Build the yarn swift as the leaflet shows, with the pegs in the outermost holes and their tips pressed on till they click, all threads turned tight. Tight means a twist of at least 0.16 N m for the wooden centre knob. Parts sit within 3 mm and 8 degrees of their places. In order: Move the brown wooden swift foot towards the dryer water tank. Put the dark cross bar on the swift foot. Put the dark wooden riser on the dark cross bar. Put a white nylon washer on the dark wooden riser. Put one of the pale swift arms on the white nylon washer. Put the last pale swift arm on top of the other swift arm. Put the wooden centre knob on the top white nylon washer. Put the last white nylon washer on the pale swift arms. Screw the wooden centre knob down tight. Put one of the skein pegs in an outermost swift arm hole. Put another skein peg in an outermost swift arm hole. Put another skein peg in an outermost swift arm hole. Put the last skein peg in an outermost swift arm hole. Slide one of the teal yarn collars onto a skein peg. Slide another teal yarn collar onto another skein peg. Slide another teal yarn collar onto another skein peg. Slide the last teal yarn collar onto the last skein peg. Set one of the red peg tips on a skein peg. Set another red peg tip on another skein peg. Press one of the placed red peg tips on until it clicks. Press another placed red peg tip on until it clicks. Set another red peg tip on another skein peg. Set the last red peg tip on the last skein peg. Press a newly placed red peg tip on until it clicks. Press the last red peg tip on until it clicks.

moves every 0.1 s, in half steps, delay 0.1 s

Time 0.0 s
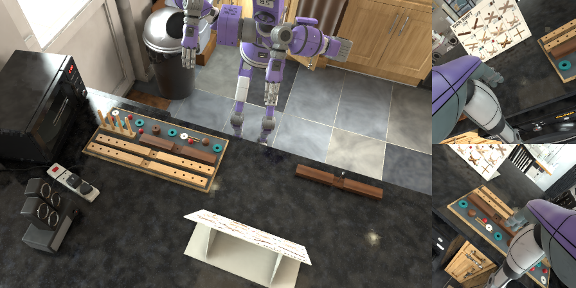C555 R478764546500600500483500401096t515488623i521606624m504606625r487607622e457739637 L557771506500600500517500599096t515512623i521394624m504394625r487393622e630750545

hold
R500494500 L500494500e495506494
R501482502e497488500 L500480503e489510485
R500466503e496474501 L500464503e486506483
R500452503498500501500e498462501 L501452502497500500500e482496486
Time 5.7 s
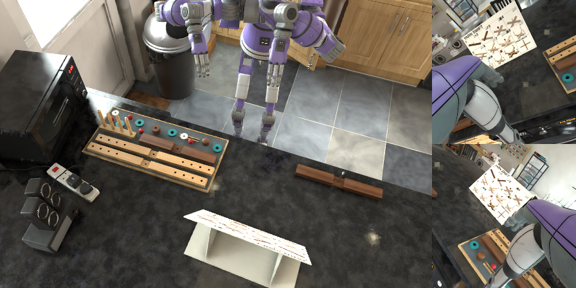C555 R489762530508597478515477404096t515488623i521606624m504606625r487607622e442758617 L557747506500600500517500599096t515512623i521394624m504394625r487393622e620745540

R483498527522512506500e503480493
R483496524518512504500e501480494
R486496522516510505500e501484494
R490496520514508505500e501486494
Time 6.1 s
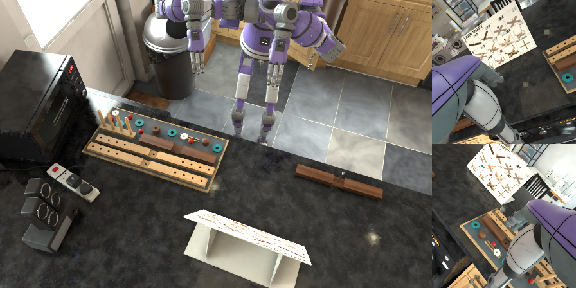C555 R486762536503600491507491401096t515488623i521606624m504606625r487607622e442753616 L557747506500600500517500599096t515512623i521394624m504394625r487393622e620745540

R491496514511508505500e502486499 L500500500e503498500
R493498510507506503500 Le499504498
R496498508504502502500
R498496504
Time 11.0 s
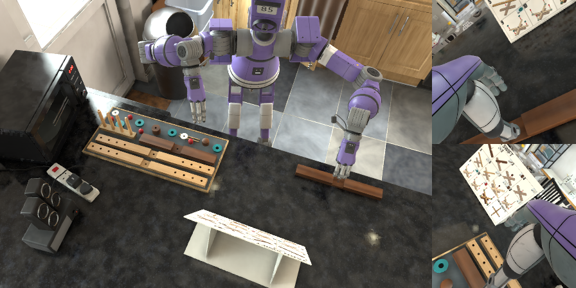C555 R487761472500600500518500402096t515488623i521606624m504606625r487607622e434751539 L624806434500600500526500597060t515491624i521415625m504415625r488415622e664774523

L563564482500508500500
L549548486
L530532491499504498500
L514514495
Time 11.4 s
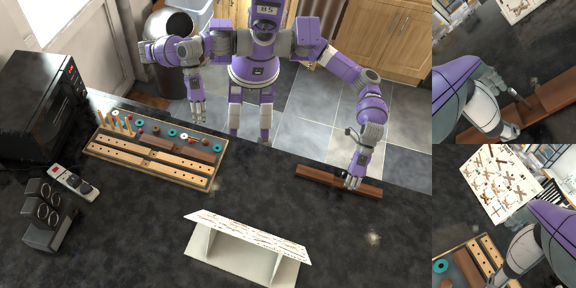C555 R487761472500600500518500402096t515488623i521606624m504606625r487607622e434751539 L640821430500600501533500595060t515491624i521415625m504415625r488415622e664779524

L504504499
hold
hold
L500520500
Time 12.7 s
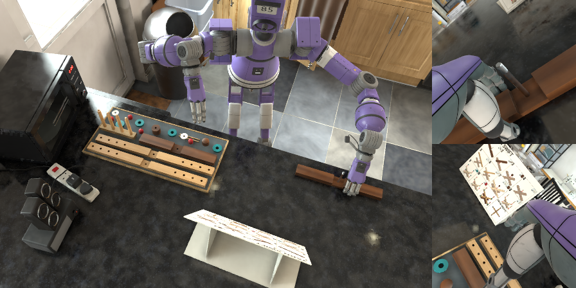C555 R487761472500600500518500402096t515488623i521606624m504606625r487607622e434751539 L642832429500600500534500594057t515489624i521417625m504417625r488416622e663783524

Lt500495500i500505500m500505500r500505500
Lt500496500i500505500m500504500r500505500
Lt500496500i500505500m500504500r500505500
Lt500496500i500505500m500504500r500505500
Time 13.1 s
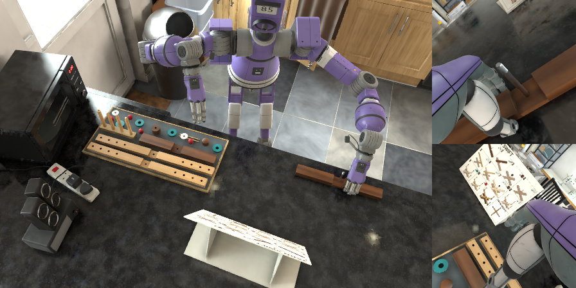C555 R487761472500600500518500402096t515488623i521606624m504606625r487607622e434751539 L642832429500600500534500594045t515483624i521423625m504423625r488423622e663783524

Li500501500m500504500r500505500
Lt500501500i500499500m500504500r499500500
Lt501492499i500504500m500501500r500501500
Lt502476495i500513498m500505499r500504499
Lt503462488i499521495m500509497r501506499
Lt504460486i499522494m500511497r501507499
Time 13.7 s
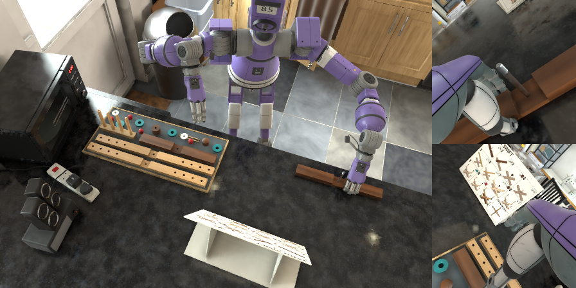C555 R487761472500600500518500402096t515488623i521606624m504606625r487607622e434751539 L642832429500600500534500594041t515481624i521426625m504425625r487425622e663783524

Lt504460485i499524493m500513496
hold
Lr500507498
Lt504460485
hold
L500492500
L500480500
L499456498
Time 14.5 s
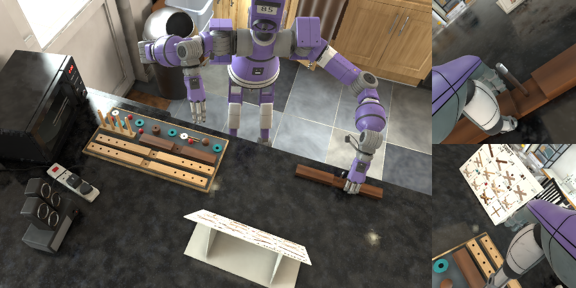C555 R487761472500600500518500402096t515488623i521606624m504606625r487607622e434751539 L642831429500600500534500594039t515480624i520426625m504426625r487426621e663782524

L497436500500498500500e506470498
L492422499500494500500
L478424496501490502500t502460485r501504500
L454442494500484500500
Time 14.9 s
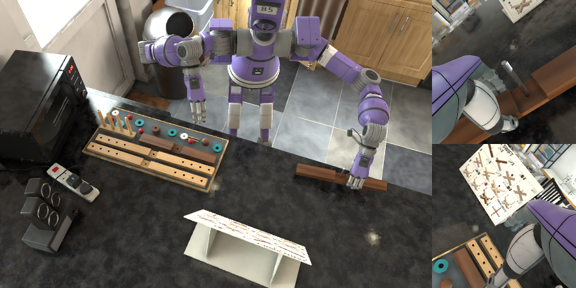C555 R487761472500600500518500402096t515488623i521606624m504606625r487607622e434750539 L641819429501600500532500595038t516480624i520426625m503426625r487427621e664777524

L431460490498474501500
L417474488498468501500
L412484487500466500500t501460485m501512497r500506499
L409494487500466500500
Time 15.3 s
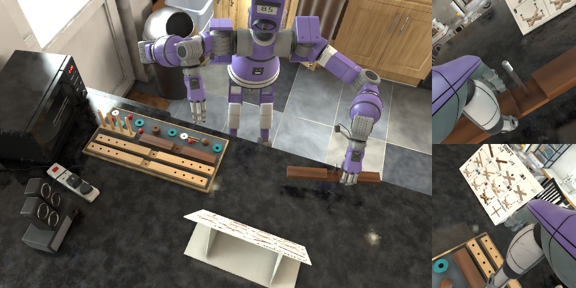C555 R487761472500600500518500402096t515488623i521606624m504606625r487607622e434751539 L628810427501600500514500599039t516480624i520426625m503426625r488427621e660775519

L409508490500466500500e452502454
L410524488498464501500e444508454
L410538488498464501500e434518454
L413546489500468500500e427522457
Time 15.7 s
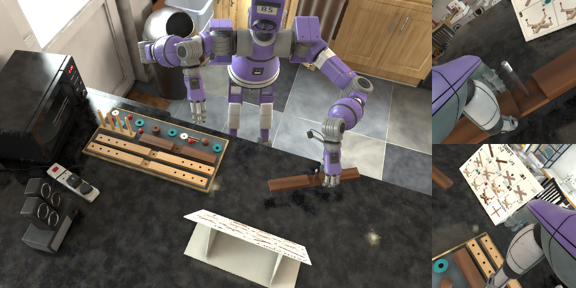C555 R487761472500600500518500402096t515488623i521606624m504606625r487607622e434751539 L608811424501600499488501599039t516480624i520426625m504426625r487427621e649776508

L417552488500470500500e423524462
L436552490498474501500e436524472
L454550494498482501500t500460485i500524493
L477538499500490500500
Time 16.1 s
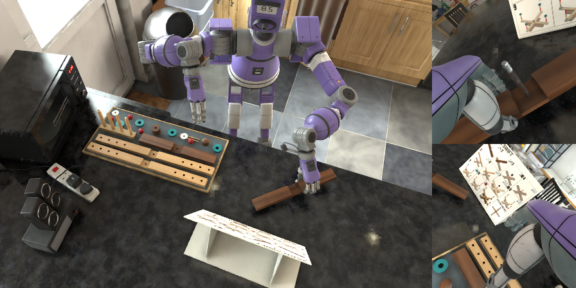C555 R487761472500600500518500402096t515488623i521606624m504606625r487607622e434750539 L590823421501600500465501594039t516480624i520426625m504426625r487427622e634781500

L493524500
L500512500
hold
hold
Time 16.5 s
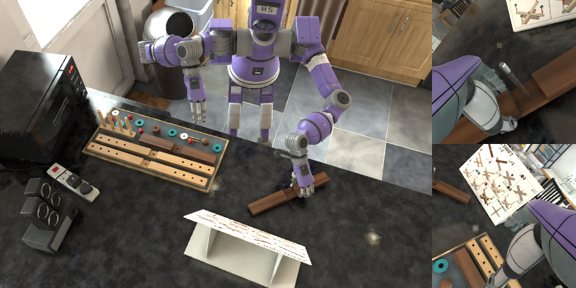C555 R487761472500600500518500402096t515488623i521606624m504606625r487607622e434751539 L587829421501600500461501592039t515480624i521426625m504426625r487426622e630784499

hold
L500500500500502503500
L500504500501504509500
L502506499503504510500
L502506499
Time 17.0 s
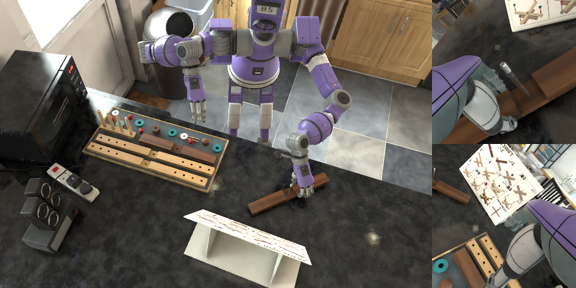C555 R487761472500600500518500402096t515488623i521606624m504606625r487607622e434751539 L587830421498600500462499593039t515480624i521426625m504426625r487426622e631785500

L500506500500500503500
L498506501
L500506500
hold
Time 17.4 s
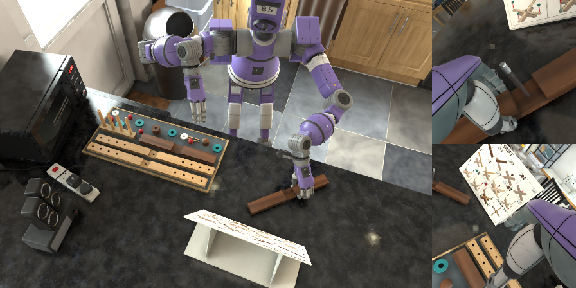C555 R487761472500600500518500402096t515488623i521606624m504606625r487607622e434751539 L587831421496600501463498593039t515480624i521426625m504426625r487426622e631786500

hold
R505512494 Lt500469490i500518495m501509497r500505499
R512526486 Lt500489498i500506499m500503499r500502500
R521544478 Lt500501500i500499500m500499500r500499500
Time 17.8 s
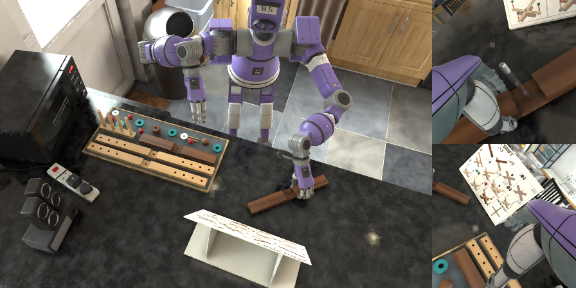C555 R487762471500600500518500402096t515488623i521606624m504606625r487607622e434751539 L587832421496600500463498593039t515480624i521426625m504426625r487426622e631786500

R527558468 Lt500501500
R531566465 Lt500501500i500498500m500498500r500498500
R535572463 Lt500501500i500498500m500498500r500497500
R534572461 Lt500506499i500494500m500494500r500494500
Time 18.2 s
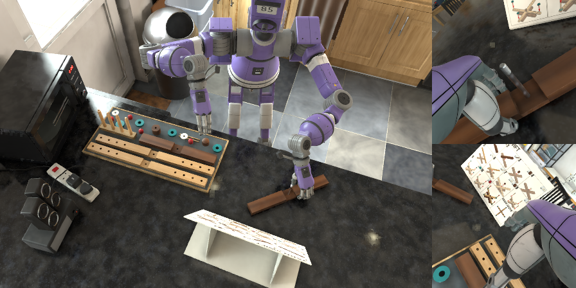C555 R493774465500600500518500402096t515488623i521606624m504606625r487607622e436754534 L587832421496600500463498593043t515483625i521424625m504424625r487425622e631786500

R535576460 Lt500511499i500490500m500489500r500490500
R535570463e515512472 Lt500509500m500491500
R531564468e516510474 L500494500t500504500i500496500m500496500
R521546475e514516478 L501468502
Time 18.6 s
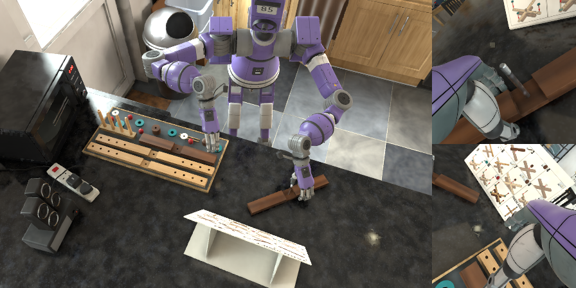C555 R501790456500600501518501402096t515488623i521606624m504606625r487607622e439758527 L587832421496600500463498593062t515492624i521415626m504415625r487416622e631786500

R514532482 L498440501
R507514493 L500426500
L500424500
L500426500
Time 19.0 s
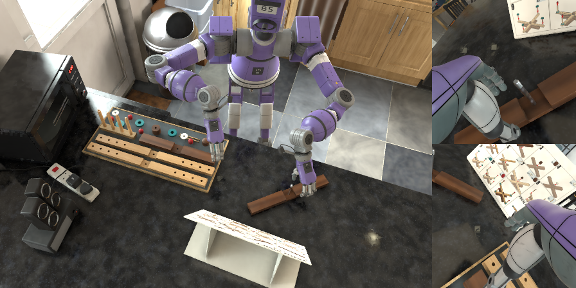C555 R504797452500600500518500402096t515488623i521606624m504606625r487607622e441760524 L587820421496600500463498593062t515492624i521415626m504415625r487414622e632781499

L500432500e499462491
L500458500
hold
hold
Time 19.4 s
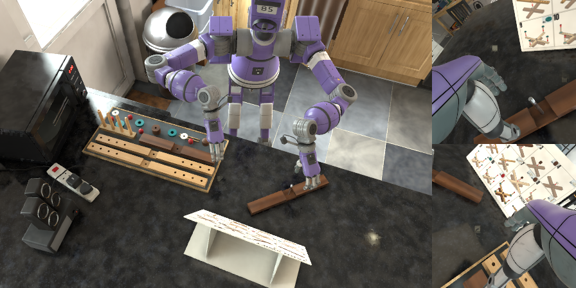C555 R504797452500600500518500402096t515488623i521606624m504606625r487607622e441761524 L587807421496600500463498593062t515492624i521415626m504415625r487414622e632774498

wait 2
Ri501500500r500492501
Ri502500500m501500500r500462496
Rm502500500r502437471
Ri502500500m502500500r502446450
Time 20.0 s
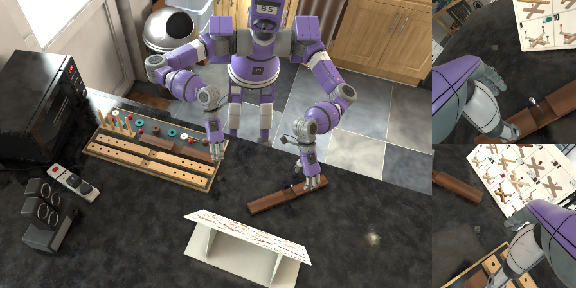C555 R504797452500600500518500402096t515488623i522605624m504606625r487594623e441761524 L587807421496600501463498593062t515492624i521415626m504415625r487414622e632774498

Rr503471453
Rr501495472
hold
Rr500501495
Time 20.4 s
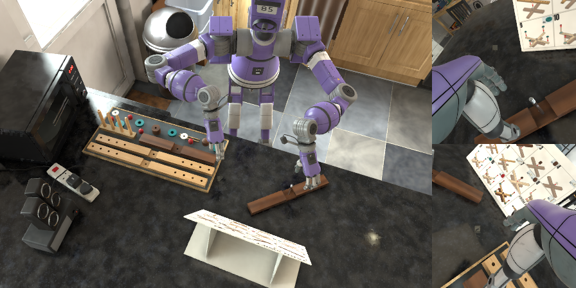C555 R504797452500600500518500402096t515488623i524605624m506606625r490539573e441761524 L587807421496600501463498593062t515492624i521415626m504415625r487414622e632774498

Rr500500498 B500501497
B502504486
B504509472
B506514457
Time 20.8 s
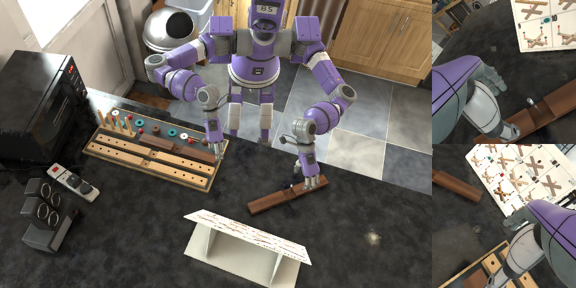C555 R502797453500600500517500401096t515488623i524605624m506606625r490540566e441761525 L585807420496600501464498593062t515492624i521415626m504415625r487414622e631774496

B507518446
B509520438
B510522432
B510522430
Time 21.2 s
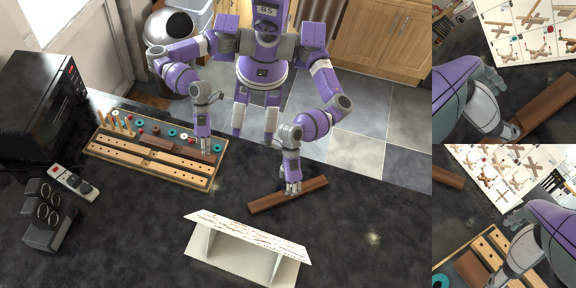C555 R490797459500600500501500400096t515488623i524605624m506606625r490540566e441761541 L567807414496600501480498598062t515492624i521415626m504415625r487414622e624774482

B511523428
B510521434
B508519441
B507516451
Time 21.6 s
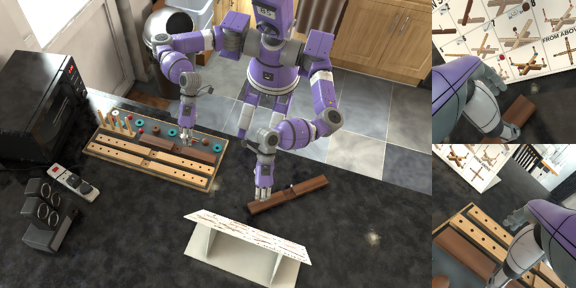C555 R475797471500600500479500402096t515488623i524605624m506606625r490540566e444761561 L540807410496600502501498600062t515492624i521415626m504415625r487414622e610774464

B505512463
B503507475
hold
hold
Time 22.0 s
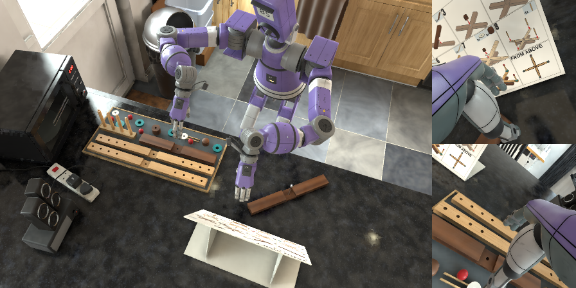C555 R467797478500600500468500405096t515488623i524605624m506606625r490540566e448761572 L525807410496600503513498599062t515492624i521415626m504415625r487414622e601774456

hold
hold
hold
L500500500
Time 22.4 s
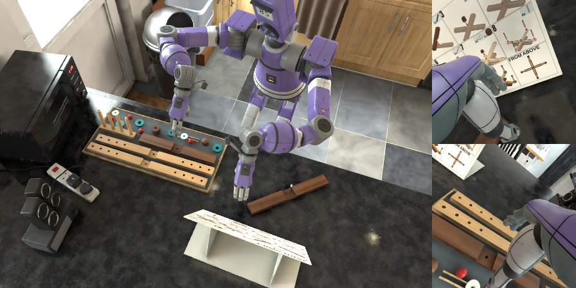C555 R467797479500600500468500405096t515488623i524605624m506606625r490540566e448761572 L524807411496600503513498599062t515492624i521415626m504415625r487414622e601774456

hold
hold
R503530488t500505501i500491501m500494500
R504558475t500511501i500486501m500489500
R503570470t500511501i500486500m500488500
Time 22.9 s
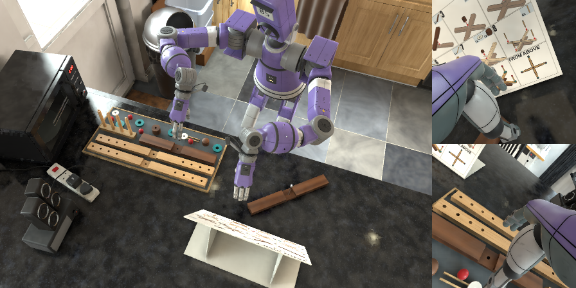C555 R467800478500600500468500405096t515489623i524603625m506605625r490540566e448761571 L524807411496600503513498599062t515492624i521415626m504415625r487414622e601774456

R503568470t500513500i500489500m500488500
R505568472500502500500t500512500i500489500m500488500
R506564474t500513500i500494500m500488500
R504540482t500506500i500495500m500495500
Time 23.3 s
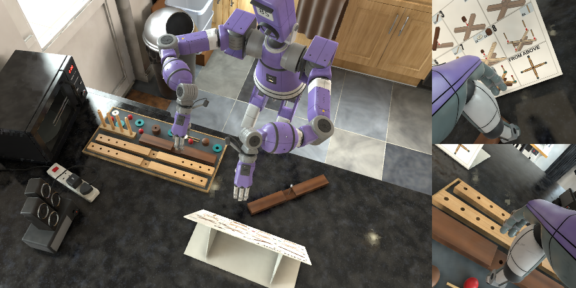C555 R468817471500600501467501406064t515506624i524584625m506587625r490540566e449768565 L524807411496600503513498599062t515492624i521415626m504415625r487414622e601774456

R501514494t500505500m500495500
Rt500503500i500497500m500498500
Rt500513499i499493500m500493499r500500498
Rt500502500i500498500m500499500r500501500
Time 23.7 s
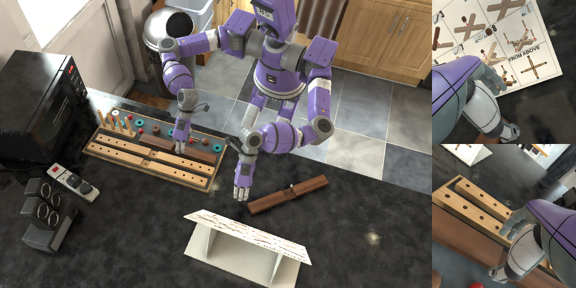C555 R469820469500600500467500406053t515513624i524580625m506581625r490540566e449770563 L524807411496600503513498599062t515492624i521415626m504415625r487414622e601774456

Rt500498500i500501500r500500501
Rr500500501
hold
R500502500i500501500e498494501
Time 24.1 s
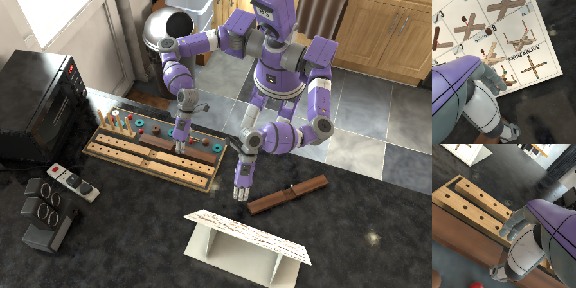C555 R469820469500600500467500406051t515514624i524580625m506580625r490540566e449770563 L524807411496600503513498599062t515492624i521415626m504415625r487414622e601774456

R500516500
R500528500
R500530500
R500524500
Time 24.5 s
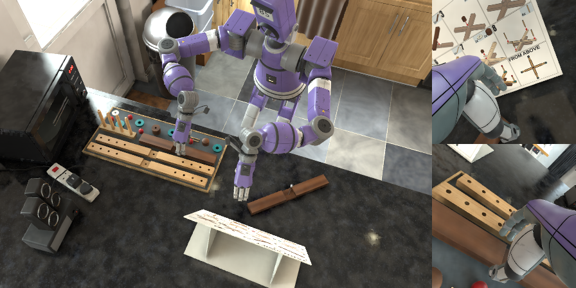C555 R469824469500600500467500406052t515513624i524580625m506581625r490540566e449771563 L524807411496600503513498599062t515492624i521415626m504415625r487414622e601774456

R500522500
R500520500
R500512500
hold
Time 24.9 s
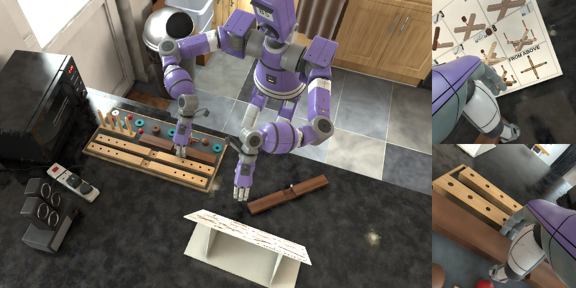C555 R469829469500600500467500406052t515513624i524580625m506580625r490540566e450773563 L524807411496600503513498599062t515492624i521415626m504415625r487414622e601774456

hold
Rt500503500i500497500m500497500
Rt500505500i500495500m500495500
Rt500505500m501500500
Rt500505500i500495500m500502500
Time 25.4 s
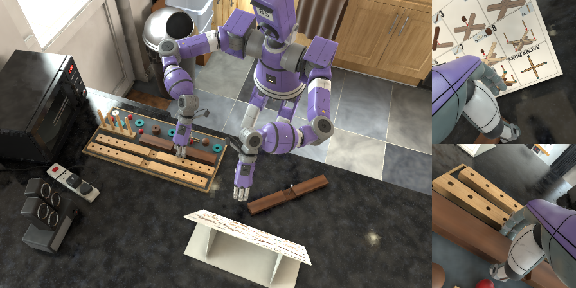C555 R469829469500600500467500406046t515516624i524577625m506578625r490540566e450773563 L524807411496600503513498599062t515492624i521415626m504415625r487414622e601774456

Rt500504500i500499500
Rt500504500
Rt500507499i500496499m500495499
Rt502522495i499487498m500487497r500500497
Rt503535488i498480496m500481495
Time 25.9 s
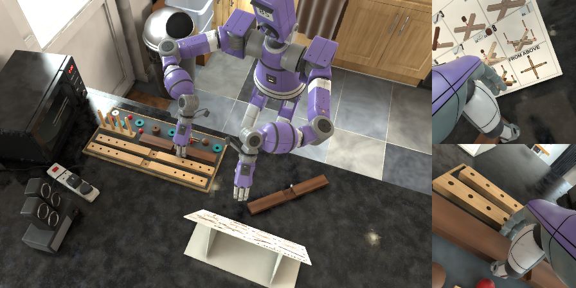C555 R469829469500600500467500406042t515520624i524576625m506577625r490540566e450773563 L524807411496600503513498599062t515492624i521415626m504415625r487414622e601774456

R500500500t504538486i498479495m499482495r500500497
Rt504540485i498477494m499481494r500500497
hold
Rr500500497
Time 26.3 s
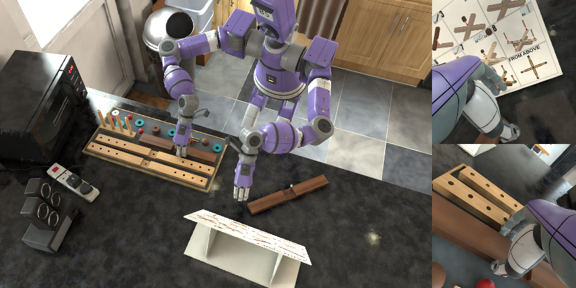C555 R469829469500600500467500406039t515521624i524575625m506575625r490540562e450773563 L524807411496600503513498599062t515492624i521415626m504415625r487414622e601774456

Rr500501497
hold
R500498500r500501497
R500486500
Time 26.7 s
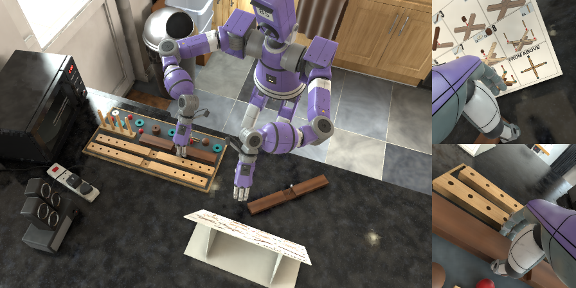C555 R469829469500600500467500406039t515521624i524575625m506575625r490541559e450773563 L524807411496600503513498599062t515492624i521415626m504415625r487414622e601774456

R500468500498500501500
R500448500501500504500r500501499
R502436499503500508500e498468494
R503430498503500508500e500464490
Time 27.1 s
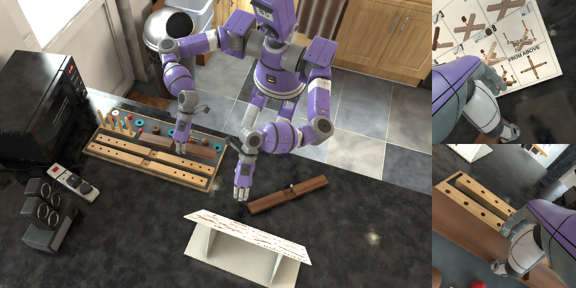C555 R469821469498600501467500406039t515521624i524574625m506575625r490542556e449771563 L524807411496600503513498599062t515492624i521415626m504415625r487414622e601774456

R502436499503500508500e500468490
R500462500
R501486502
hold
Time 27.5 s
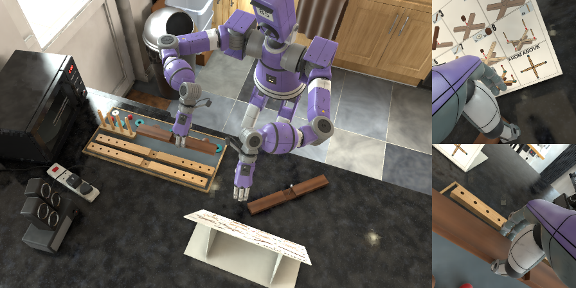C555 R469810469494600502467500406039t515521624i524574625m506575625r490543556e449765561 L524807411496600503513498599062t515492624i521415626m504415625r487414622e601775456

hold
R502490499499500496500 L501498504504500505500t500501500i500499500m500499500r500499500
R505476496497502490500 L500496510505500511500
R508460494493504480500 L498492518508502519500
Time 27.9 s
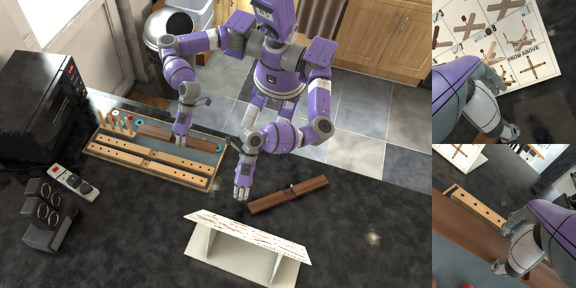C555 R469809469497600501466500406039t515521624i524574625m506575625r490543556e449765561 L524806411494600504513497599063t515492624i521414626m504414625r487414622e601775456

R511446492490506473500 L497488527512502526500
R513436491489508468500 L495486531515502531500
R516434491490508465500 L495486531516504533500
R516434491489508464500 L495486531516504533500
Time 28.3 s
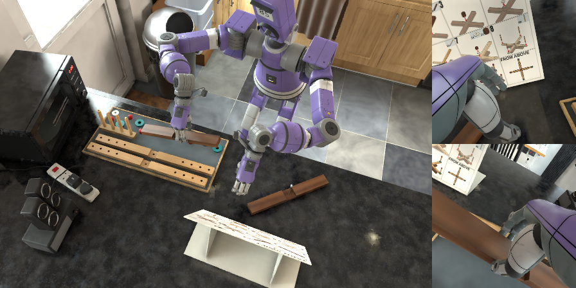C555 R473797467518598494462502408039t515521624i524574625m506575625r490543556e449763563 L522804418474596513516491598064t515493624i521414626m504414625r487413622e608778456

R514436492490508465500 L495488531516502533500
R513434491490508465500e500488507 L493488532516502533500e540522508
R516434491489508464500e499488508 L495488534516502535500
R516438491489508464500 L496488532515504534500
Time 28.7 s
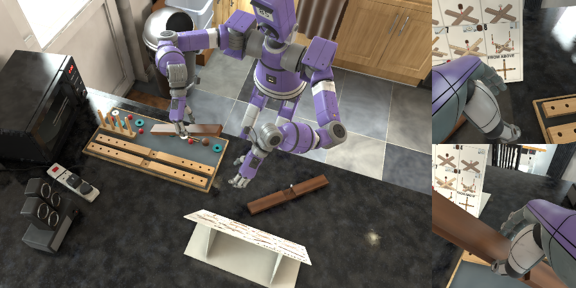C555 R477782465543589484457505410039t515521624i524574625m506575625r490543556e449761564 L520800425451584525521484596064t515493624i521414626m504414625r487413622e616783457

R516442491490508465500 L493488532516504533500
R514454492488508467500t506540484r500501499 L493488532516502533500
R516470491487508465500 L493490532516502533500
R516486491489508464500 L493490532516504533500
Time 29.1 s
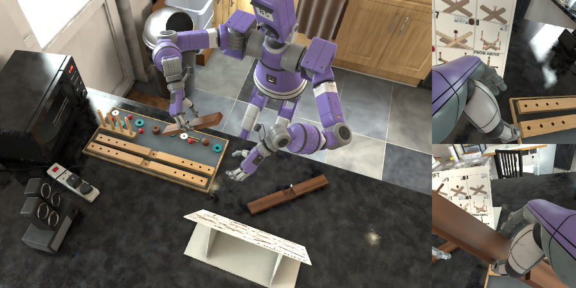C555 R481770462564572474454509412039t515521624i524574625m506575625r490543556e448761565 L518797433433566534528479594064t515493624i521414626m504414625r487413622e623790460

R517498490489506464500 L493488532516504533500
R519508492490506465500 L493490532516502533500
R517510493489508464500 L492490533517502534500
R517508493489508464500 L490490534515504534500
